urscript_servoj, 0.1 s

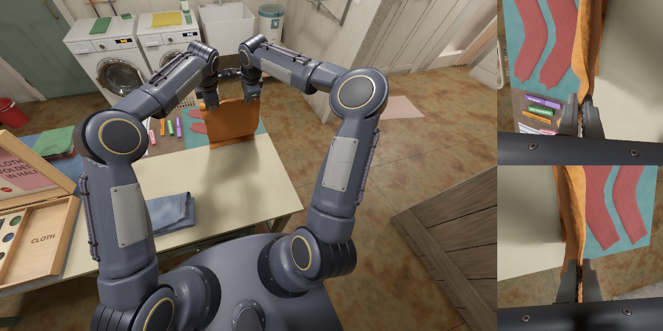R joints 8 40 33 66 -48 69 -64, 640 -189 1111, 34 0 -94, 94 0 34, 4. L joints -25 57 17 46 -44 75 -49, 639 -44 1112, 34 0 -94, -94 -1 -34, 4. Torso joints 553. Base. Head -16 56. Camera 43 -21 1555, 54 -16 -83, -28 -96 0
servoj([0.1338, 0.7023, 0.5713, 1.1510, -0.8429, 1.2079, -1.1100]) # right
rq_move(245) # right
servoj([-0.4337, 0.9934, 0.3029, 0.8101, -0.7615, 1.3151, -0.8536]) # left
rq_move(245) # left
set_torso([0.553])
set_base([0.000, 0.000, 0.0000])
set_head([-0.2824, 0.9709])

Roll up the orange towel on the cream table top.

servoj([0.1748, 0.6350, 0.5697, 1.3258, -0.8349, 1.1367, -1.0494]) # right
rq_move(255) # right
servoj([-0.4180, 0.9179, 0.3079, 1.0227, -0.7643, 1.2313, -0.7563]) # left
rq_move(255) # left
